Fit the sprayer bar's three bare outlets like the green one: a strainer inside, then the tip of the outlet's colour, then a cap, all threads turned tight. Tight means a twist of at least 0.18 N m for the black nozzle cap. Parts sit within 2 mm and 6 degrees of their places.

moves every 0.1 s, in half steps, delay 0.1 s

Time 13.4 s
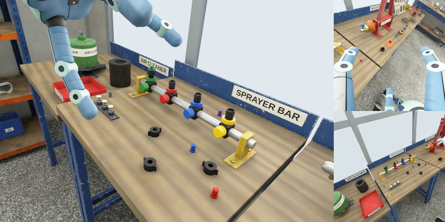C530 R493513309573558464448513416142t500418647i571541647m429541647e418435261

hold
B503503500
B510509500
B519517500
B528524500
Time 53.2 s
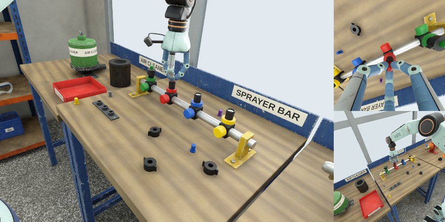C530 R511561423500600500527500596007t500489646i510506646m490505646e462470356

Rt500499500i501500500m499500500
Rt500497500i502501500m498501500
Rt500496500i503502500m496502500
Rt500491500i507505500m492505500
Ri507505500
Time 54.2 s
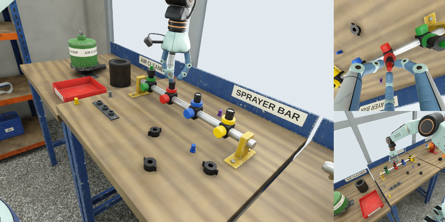C530 R511561423500600500527500596028t500478646i519511646m481511646e462470356

R492460501
R462462501
R424484502
R400502504
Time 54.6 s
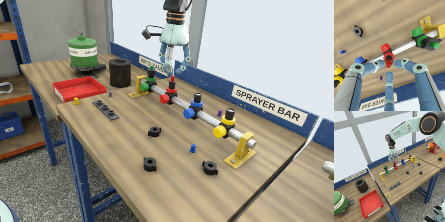C530 R507555424500600500527500596028t500478646i519511646m481511646e460467355

R394512504
R396518504
R396520504500500502500
R398522504
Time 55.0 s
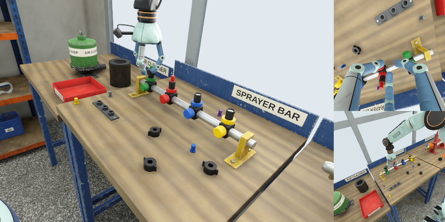C530 R485557425501600500527500596028t500478646i519511646m481511646e449460353

R396526506
R396528506
R400528504
R400530504
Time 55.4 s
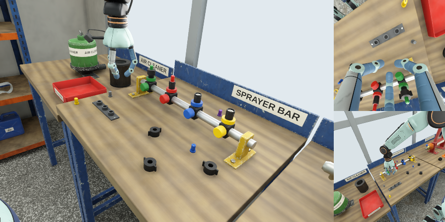C530 R462562426501600500527500596028t500478646i519511646m481511646e441457353

R400534504
R400538504
R402542503
R412546503
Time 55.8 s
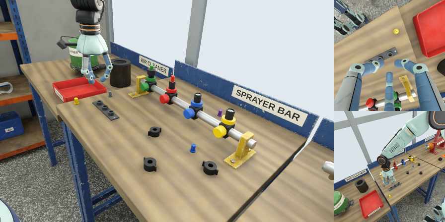C530 R441570427501600500527500596028t500478646i519511646m481511646e433457356

R426550504
R452544504
R478532502
R494518498
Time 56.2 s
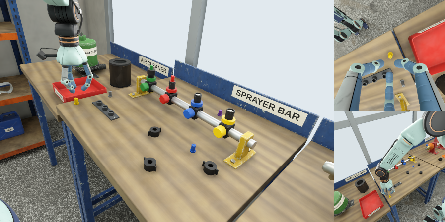C530 R425580428501600500527500596028t500478646i519511646m481511646e427461361

R500510498
hold
hold
hold
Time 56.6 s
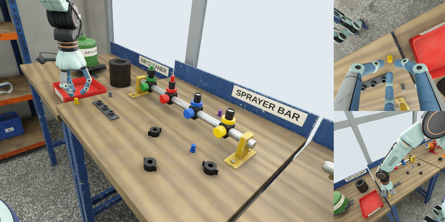C530 R424583427500600500527500596028t500478646i519511646m481511646e427462363

R498522500m501499500
R496542500t500504499i495497498m506497498
R496540500t500502500i499499500m502499500
R498526500t500504499i495497498m505497498
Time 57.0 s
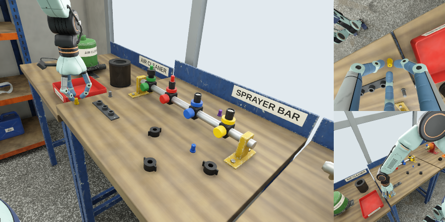C530 R423588428500600500527500596023t500480646i517510645m484510646e427464365

R500512498t500498501i502501501m499501501
Rt500503499i495497499m505497498
R500500500t500499501i502501502m498501501
Rt500503501i498499501m502498501
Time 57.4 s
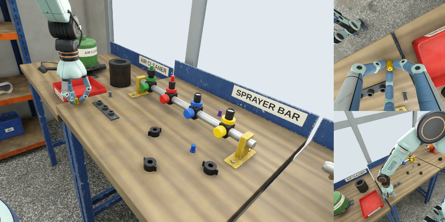C530 R423590427500600500527500596018t500482646i514508645m486508645e427466366

Rt500503501i498499501
Rt500505500i496498500m503498500
Rt500505500i496498500m504498500
Rt500505500i496498500m504498500
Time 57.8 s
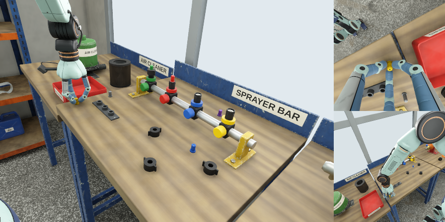C530 R423591427500600500527500596013t500486647i512507646m487507646e427466366

Rt500505500i496498500m504498500
Rt500503498i497498498m503498498
Rt500507496i490494494m510494494
Rt500512493i484490489m516491489
